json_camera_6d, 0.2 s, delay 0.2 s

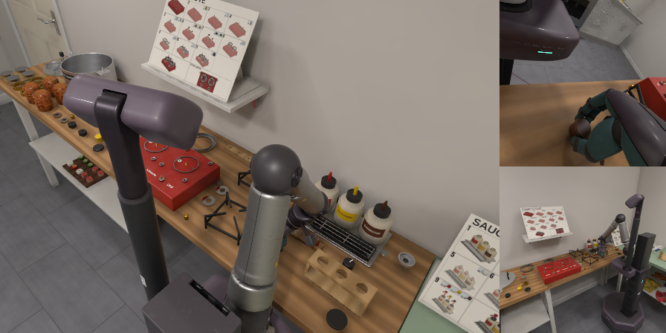R 65 272 1090, -5 76 65, -100 1 -8, 21, tips 15 28 124, 24 64 125, 6 64 125, -10 40 62, -21 39 56. Base. Camera 942, 5 -76 -65
{"arm": {"position": [0.065, 0.272, 1.090], "rotation": [0.066, 0.653, -0.754, -0.997, 0.008, -0.080], "gripper": 0.021, "thumb": [0.015, 0.028, 0.124], "index": [0.024, 0.064, 0.125], "middle": [0.006, 0.064, 0.125], "ring": [-0.010, 0.040, 0.062], "little": [-0.021, 0.039, 0.056]}, "base": [0.000, 0.000, 0.000]}

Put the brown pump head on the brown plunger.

{"arm": {"position": [0.092, 0.237, 1.069], "rotation": [-0.288, 0.617, -0.733, -0.956, -0.229, 0.184], "gripper": 0.005, "thumb": [0.017, 0.045, 0.119], "index": [0.023, 0.056, 0.123], "middle": [0.005, 0.057, 0.122], "ring": [-0.010, 0.041, 0.058], "little": [-0.021, 0.039, 0.054]}, "base": [0.000, 0.000, 0.000]}
